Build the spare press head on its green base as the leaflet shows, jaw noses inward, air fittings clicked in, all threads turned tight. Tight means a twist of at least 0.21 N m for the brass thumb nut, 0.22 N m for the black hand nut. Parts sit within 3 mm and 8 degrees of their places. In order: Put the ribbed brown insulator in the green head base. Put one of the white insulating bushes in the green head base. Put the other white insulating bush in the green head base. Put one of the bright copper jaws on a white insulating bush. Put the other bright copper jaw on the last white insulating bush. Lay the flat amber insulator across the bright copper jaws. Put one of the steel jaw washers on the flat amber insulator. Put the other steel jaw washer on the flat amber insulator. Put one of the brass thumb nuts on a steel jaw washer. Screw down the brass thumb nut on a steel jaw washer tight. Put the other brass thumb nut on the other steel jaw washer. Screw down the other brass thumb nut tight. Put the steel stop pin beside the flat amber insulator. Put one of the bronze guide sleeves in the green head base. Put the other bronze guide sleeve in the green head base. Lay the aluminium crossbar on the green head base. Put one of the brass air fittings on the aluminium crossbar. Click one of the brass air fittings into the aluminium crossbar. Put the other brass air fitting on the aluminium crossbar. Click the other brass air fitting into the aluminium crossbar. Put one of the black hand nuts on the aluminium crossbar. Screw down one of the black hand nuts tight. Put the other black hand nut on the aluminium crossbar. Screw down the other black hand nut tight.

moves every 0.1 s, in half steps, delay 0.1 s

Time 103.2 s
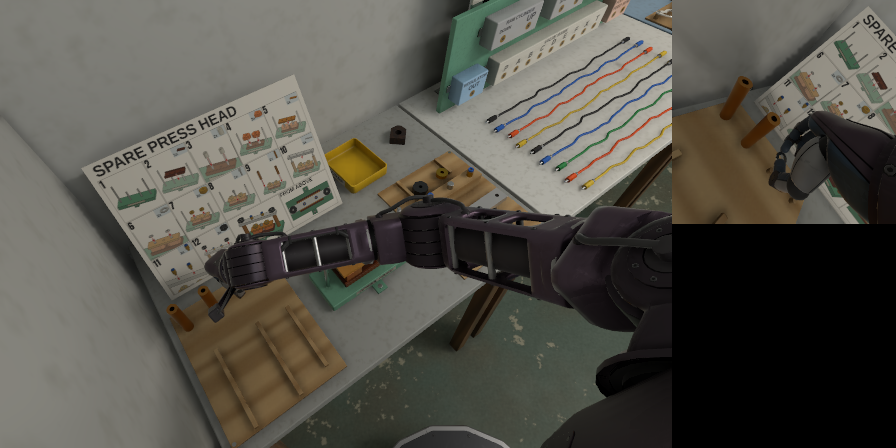C554 R440668335499600500422499563005t515526591i516548592m505537554r492535548l482534544e525621328

R573448524501492498500e569476557
R582458526500490497500e579472558
R586466527498490499500e583468553
R585472529498490499500
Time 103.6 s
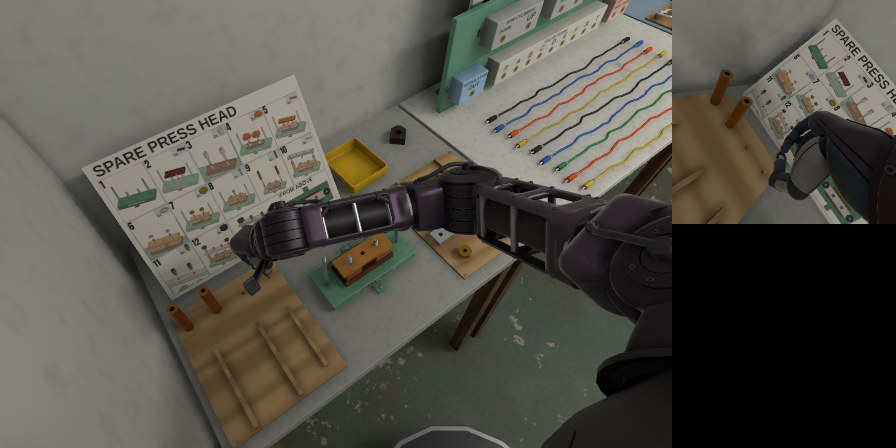C554 R455658340499600501419499559005t515526591i516548592m505537554r492535548l482534544e539616339

R585472529500490500500
R586474527500490500500
R586474527498492499500
R585474529498492499500
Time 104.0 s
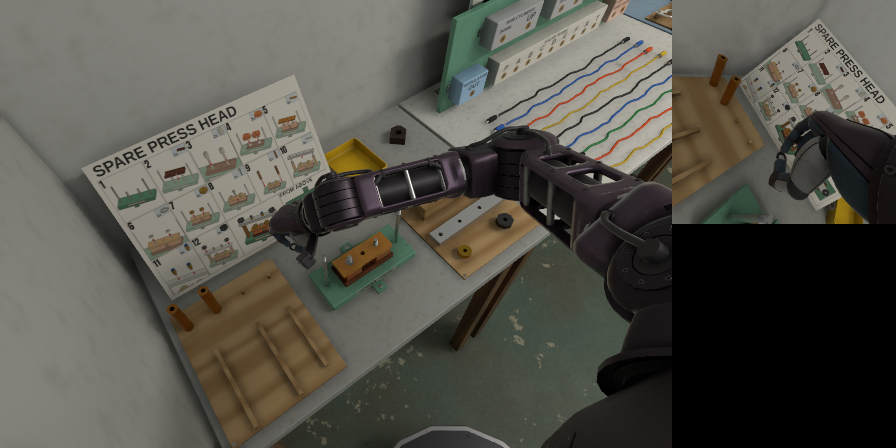C554 R472653346498600501415498553005t515526591i516548592m505537554r492535548l482534544e557608348

R585476529500490500500
R584480528500490500500
R579488527498492499500
R575498526498492499500
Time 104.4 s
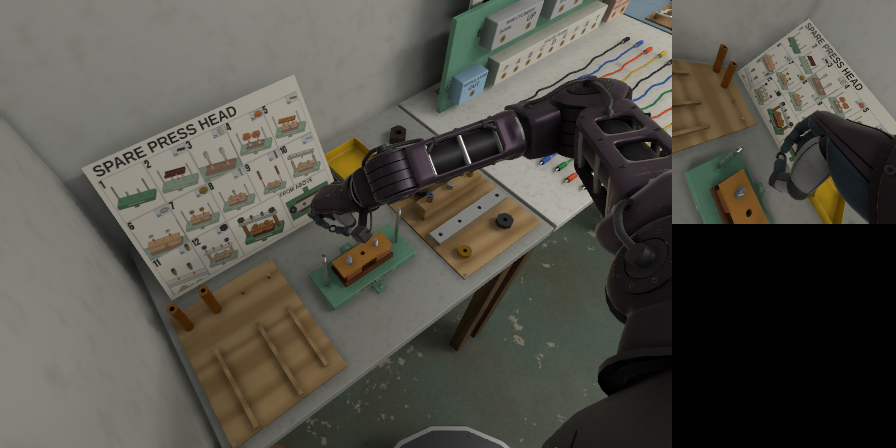C554 R490648352499600501412498547005t515526591i516548592m505537554r492535548l482534544e574593353

R567514522498492499500
R557530519500494500500
R544542516500496500500
R531550510501496498500
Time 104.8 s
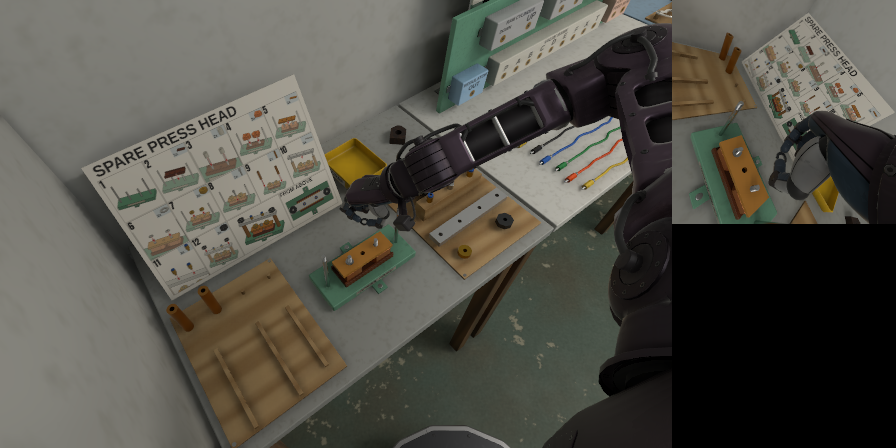C554 R503652356498600500410499543005t515526591i516548592m505537554r492535548l482534544e583578354

R520552504
R512550502
R507546501
R503538500
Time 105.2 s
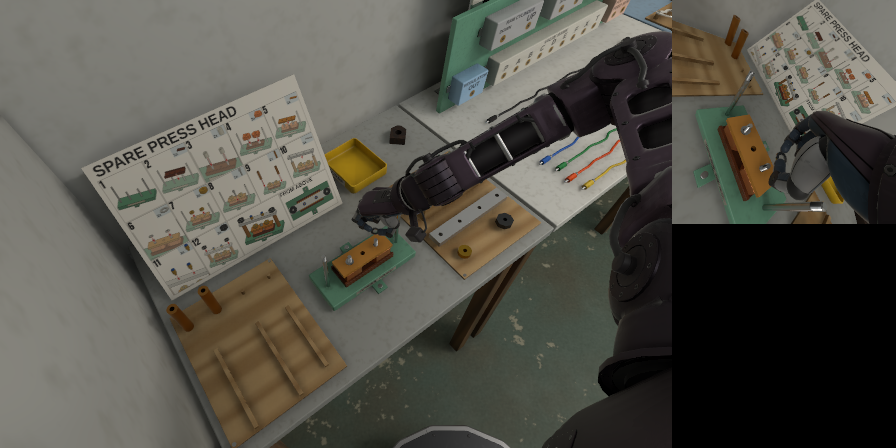C554 R507663358499600500409499542005t515526591i516548592m505537554r492535548l482534544e584580353

R501528498500500500500
hold
R498502499
hold
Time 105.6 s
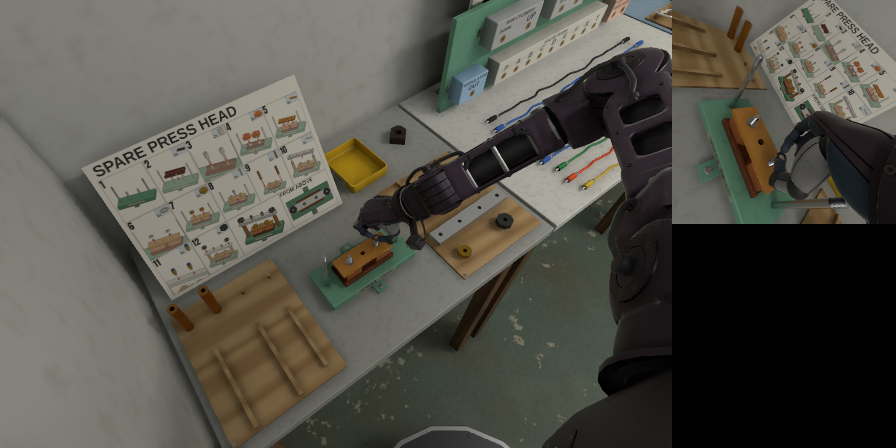C554 R507667358499600500409499542005t515526591i516548592m505537554r492535548l482534544e583585353

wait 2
R500500497
hold
R500504497
R498508499
R498510499
R498510499
